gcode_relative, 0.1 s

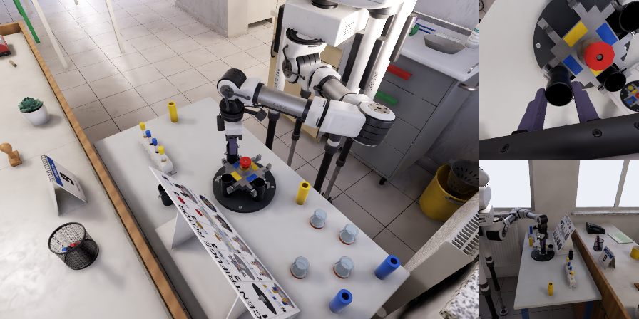R 569 -7 140, 0 0 -100, 65 76 0, 37. Base. Camera 1035 432 774, -51 -44 -74, -68 74 2

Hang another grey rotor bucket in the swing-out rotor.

G91 G1 X0.0 Y-0.2 Z-9.8 A0.0 B0.0 C0.0 S0.2
